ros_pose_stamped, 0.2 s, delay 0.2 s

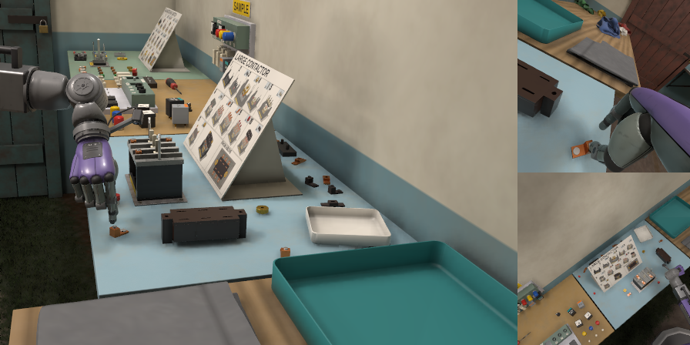R 665 -59 50, 18 -1 -98, 25 -97 6, 6, tips 15 30 122, 15 66 123, 7 36 87, -9 31 79, -18 32 70. Base. Camera 987 -987 479, -6 94 -34, 99 8 5
pose: {position: {x: 0.6648, y: -0.0595, z: 0.0497}, orientation: {x: 0.988, y: 0.129, z: 0.086, w: 0.017}}
gripper: {position: 0.0058}
thumb: {thumb_x: 0.0153, thumb_y: 0.0301, thumb_z: 0.1223}
index: {index_x: 0.0154, index_y: 0.0660, index_z: 0.1227}
middle: {middle_x: 0.0065, middle_y: 0.0358, middle_z: 0.0868}
ring: {ring_x: -0.0091, ring_y: 0.0313, ring_z: 0.0785}
little: {little_x: -0.0184, little_y: 0.0325, little_z: 0.0702}
base: {forward: 0.0000, left: 0.0000, turn_left: 0.000}

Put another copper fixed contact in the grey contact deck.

pose: {position: {x: 0.6648, y: -0.0628, z: 0.0482}, orientation: {x: 0.902, y: 0.427, z: 0.066, w: -0.003}}
gripper: {position: 0.0065}
thumb: {thumb_x: 0.0154, thumb_y: 0.0293, thumb_z: 0.1226}
index: {index_x: 0.0154, index_y: 0.0661, index_z: 0.1228}
middle: {middle_x: 0.0066, middle_y: 0.0359, middle_z: 0.0871}
ring: {ring_x: -0.0094, ring_y: 0.0311, ring_z: 0.0781}
little: {little_x: -0.0180, little_y: 0.0329, little_z: 0.0707}
